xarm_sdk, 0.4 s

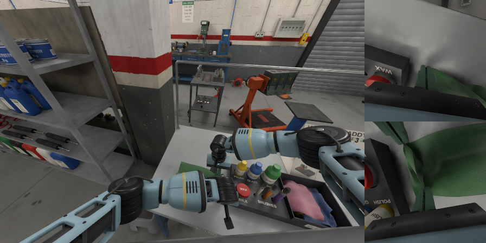R 429 -213 828, -14 -9 -98, 31 94 -14, 3. L 306 -194 829, 20 -19 -96, 30 95 -12, 2. Base. Camera 96 -5 1455, 79 -4 -62, -5 -100 0
right.set_servo_cartesian([428.6, -213.4, 827.8, -172.1, -6.2, 161.0])
right.set_gripper_position(20)
left.set_servo_cartesian([305.6, -193.7, 828.6, -172.8, 14.0, 164.2])
left.set_gripper_position(16)
base.move(0.0, 0.0, 0.0)

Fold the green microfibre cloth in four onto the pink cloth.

right.set_servo_cartesian([428.6, -213.9, 823.5, -173.7, -6.0, 161.2])
right.set_gripper_position(26)
left.set_servo_cartesian([305.0, -193.7, 824.5, -174.0, 13.8, 163.5])
left.set_gripper_position(23)
base.move(-0.1, -0.1, 0.0)
